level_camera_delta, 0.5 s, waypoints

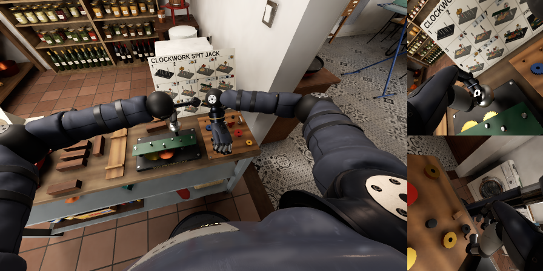R 65 546 313, -24 96 -15, 55 1 -84, 19, tips 17 23 107, 17 70 108, 6 44 75, -10 40 66, -21 39 60. L -128 460 396, -1 100 1, 23 1 -97, 9, tips 14 -35 124, 24 -59 125, 7 -58 126, -11 -43 56, -22 -42 51. Base. Camera 1402, 0 82 58, 100 0 0

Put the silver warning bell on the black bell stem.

R500500500t500500500i500500500m500500500r500500500l501500500 L501512500500500500491t501496499i500502500m499502499r500500500l501501501 B500500500
